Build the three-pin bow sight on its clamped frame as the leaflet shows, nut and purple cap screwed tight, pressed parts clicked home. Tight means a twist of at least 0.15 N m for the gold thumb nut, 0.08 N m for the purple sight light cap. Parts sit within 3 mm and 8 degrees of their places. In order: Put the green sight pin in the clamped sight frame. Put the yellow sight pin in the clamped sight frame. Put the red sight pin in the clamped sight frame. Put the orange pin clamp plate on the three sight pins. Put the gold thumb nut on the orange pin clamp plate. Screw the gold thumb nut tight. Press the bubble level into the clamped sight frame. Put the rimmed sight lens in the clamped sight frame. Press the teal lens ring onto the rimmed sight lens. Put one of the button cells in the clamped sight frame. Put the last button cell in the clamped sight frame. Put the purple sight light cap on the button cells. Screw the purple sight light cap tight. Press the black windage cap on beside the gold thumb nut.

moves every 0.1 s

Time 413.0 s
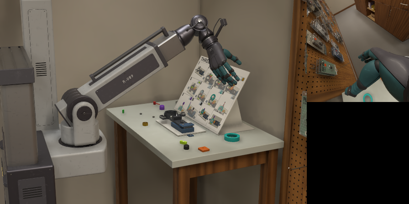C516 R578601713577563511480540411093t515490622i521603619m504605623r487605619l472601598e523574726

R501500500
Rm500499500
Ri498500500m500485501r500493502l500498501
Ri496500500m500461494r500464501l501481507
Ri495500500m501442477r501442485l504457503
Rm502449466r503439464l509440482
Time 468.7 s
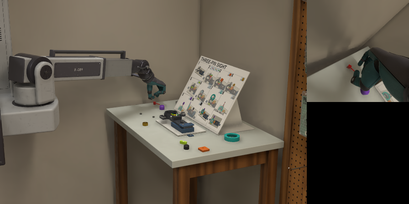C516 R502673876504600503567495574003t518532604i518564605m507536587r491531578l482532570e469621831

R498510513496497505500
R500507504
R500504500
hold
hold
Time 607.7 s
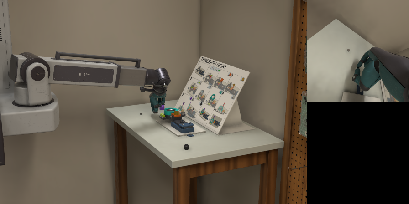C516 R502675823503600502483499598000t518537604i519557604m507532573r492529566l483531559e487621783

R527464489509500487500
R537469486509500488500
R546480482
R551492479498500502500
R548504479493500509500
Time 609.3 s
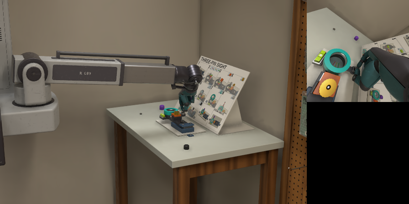C516 R535670809500600500483500599000t518537604i520556603m507533577r492530570l483531562e520617773

R500501500499500500500
R500503500
R501504499
R501503499
hold
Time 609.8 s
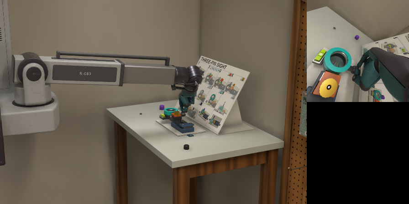C516 R535671809500600499483501599000t518537604i520556603m507533577r492530570l483531562e520618774

R500501500
hold
hold
Ri500498499m500501501l500500502
hold
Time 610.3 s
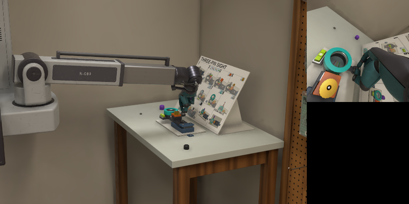C516 R535671809500600499483501599000t517537604i520556603m507533578r492530570l483531562e520619774

hold
hold
hold
Rt500502499i500499500
Rt501500500i501500500r500500501l500500499
Rt500499500i500501500r500500501l500500499
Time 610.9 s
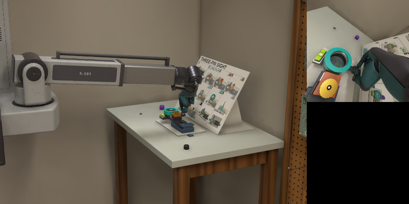C516 R535671809500600499483501599000t517537604i520556604m507534578r492530570l482531563e520619774

Rr500500499l501500500
Rt500498500i499502500r500500499l500500501
Rt500498500r500500499
Rt500496501i499505501m500501503r500501503l500500504
R500500499t500498500m499501505l500501506
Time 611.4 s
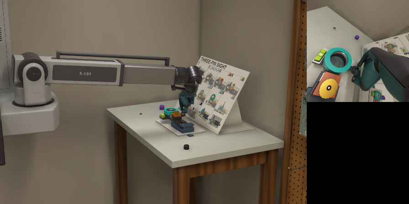C516 R535671809500600499483501599000t518535604i519558603m507534578r492530570l482531563e520619774

Rm499501506r499501503
Rm499501505r499501503l500502504
R501499500m500501503r499501503
R501497500m500501502r500500502l501501502
R500495499r500500501
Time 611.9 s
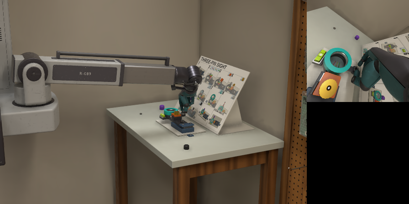C516 R534671809500600499483501599001t518533604i518562604m506536586r491532577l482532569e520618774

R500494499r500500501l501500501
hold
R501498500l500500501
hold
hold
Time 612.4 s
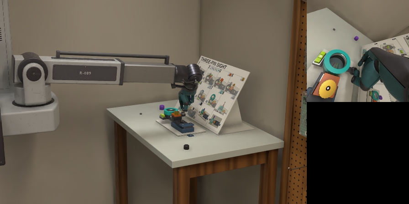C516 R534669809500600499483501599001t518533604i518562604m506536586r491532578l481532570e520617774

hold
R498491501501499499500t500497500i499503501
R494482503503498497500t500496500
R481481509506497491500
R468485516509495485500
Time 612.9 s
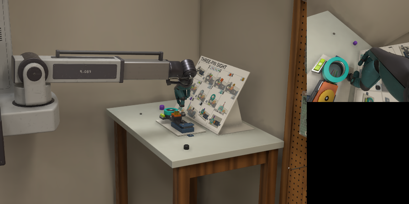C516 R529663813510599506479496598006t518529604i518565605m506536586r491532578l481532570e513612774

R459490521511494483500i500501500
R454497524511493485500
R451507525507493491500
R449514525502493497500
R452518525497493505500
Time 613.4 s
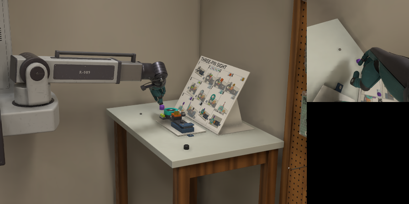C516 R503665827526595519466491593007t518529604i518566605m506536586r491532578l481532570e484615779

R456520524492493511500
R462522522488494514500
R469521519487495515500
R479520513490497512500
R487518507493498508500
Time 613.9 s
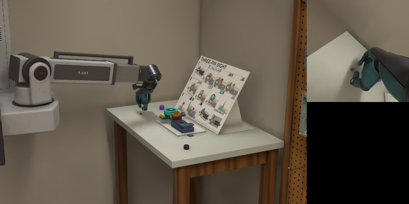C516 R486675836504600503459499591007t518529604i518566605m506536586r491532578l481532570e479622796

R494513503497499505500
R499507501
hold
hold
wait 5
R502500498
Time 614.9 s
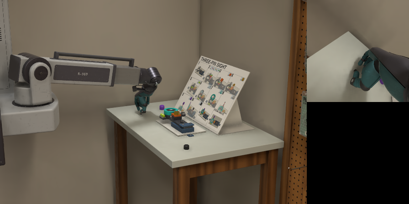C516 R484679837500600500458500591007t518529604i518566605m506536586r491532578l481532570e480625798

hold
hold
hold
R503503499
R504508498
R503509498
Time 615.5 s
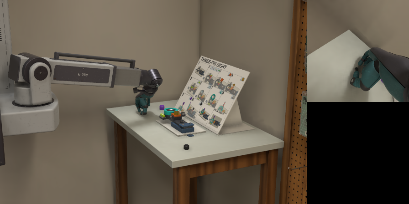C516 R485682836500600500458500591007t518529604i518566605m506536586r491532578l481532570e481626798

R502507499
hold
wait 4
Rt500504500i500497500
Rt500505499i501495499
hold
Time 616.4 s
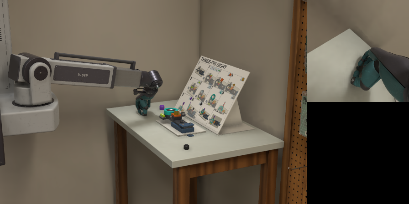C516 R485683837500600500458500591003t518532604i518563605m506536586r491532578l481532570e481628798

Rt500503500i501495499
Ri500495499
Rt500502500
Rt500502500i501496499
R501501499t500500499i500499499
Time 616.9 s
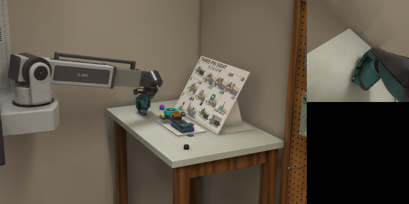C516 R485683837500600500458500591000t518535604i519558604m506536586r491532578l481532570e481628798

Rt500502498i500497498m500499497r500499497l501500498
R501502499m500498496r500499496l502499496
Rt501504499i501496499m500498496r500499496
Rm500498496r500499496l502500496
Rm500498496r500499496l502500496
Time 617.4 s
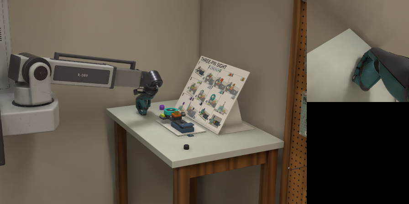C516 R485683836500600500458500591000t518536604i520556603m506534582r492531574l483531566e481628798

Rm500499496r500499496l501500496
Rm500499496r500499496l501499496
Rm500499496r500499496
Rt500502498m500499496r500499496l500500498
R501500500
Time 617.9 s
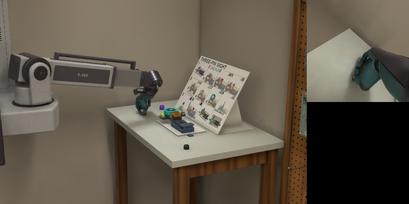C516 R485683836500600500458500591000t518537604i520556603m506532576r492529569l483530560e481628798

R500501500m500500497r500500497
hold
hold
R501501499r500500497l501500500
R501500499
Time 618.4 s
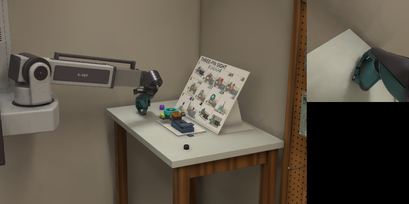C516 R485683837500600500458500591000t518537604i520556603m507532573r492529567l483531559e481628798

R501498499
R501496499
R502491499500500499500
R504483497501500498500
R512478492505502495500
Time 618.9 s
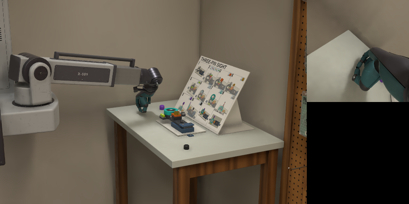C516 R485680836501600500458500591000t518537604i520557604m507532573r492529566l483530558e480624797

R523477486511504489500
R533477481513505486500
R540478477513505486500
R545480475510506488500
R550481474505507493500
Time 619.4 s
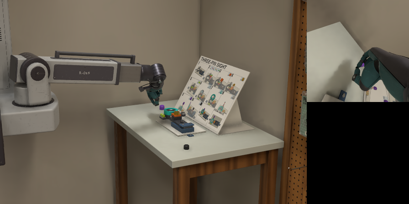C516 R504666826524595519465490593000t518537604i520557604m507532573r492529566l483530558e484617779

R552485474499508501500
R552492474494508508500
R548500476491507513500
R541508477490506516500
R532514481490505515500
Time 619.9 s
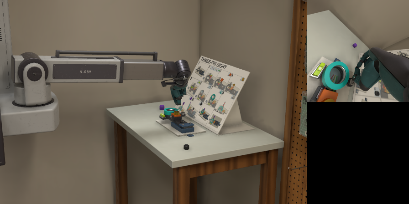C516 R529663812511599507479495598000t518537604i520557604m507532573r492529566l483530558e510613773

R521517488493504511500
R511515494496502506500
R503510497
R500505499499500500500
hold
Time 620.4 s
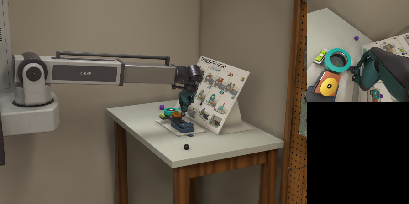C516 R535670809500600500483500599000t518537604i520557604m507532573r492529566l483530558e520618773

R501500500
hold
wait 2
R501501500
R502503501500500501500
Rt500501499i500496497
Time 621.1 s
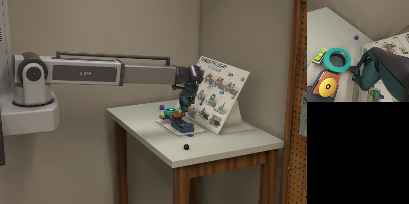C516 R535671809499600499483500599000t518537604i520557604m507532573r492529566l483530558e521618773

R501502500
R500502499
hold
hold
hold
Rt500501499i500498499r500500499
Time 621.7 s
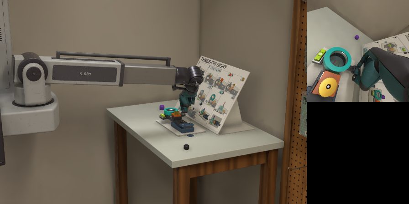C516 R535671809499600499483500599000t518537604i519556603m507532573r492529566l483530558e521619774

Rt499500500i500500501r500500499l500500499
Rt500499500i500501500r499500500l499500500
Rr499500500l500500501
Rt500497500i499504500m500501503r500500503l500500502
Rt500495501i499506501m500502507l500501505
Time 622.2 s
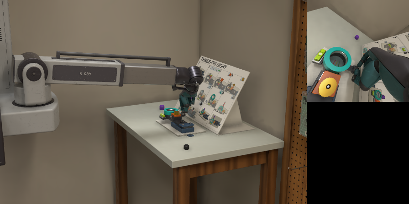C516 R535671809499600499483500599000t518535604i519559604m507533574r492529568l482530559e521619774

Rt499497500m500501505r500500503l500501506
Rm500500507r500501503
Rm500501506r500501503l501500506
R501498500m500501505r500501503
R501495500m500501503r499501503l500501506
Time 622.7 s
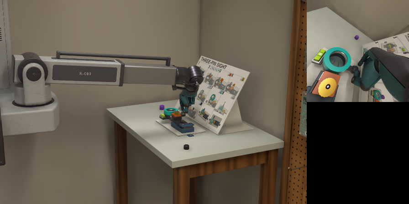C516 R535671809499600499483500599001t517533604i518563605m507534584r492530574l482531567e521619774

R500494499m500501502r499501503l500502504
R500495499m500501502r499501503l500501502
Rm500501502l500501502
Rm500502502
hold
hold
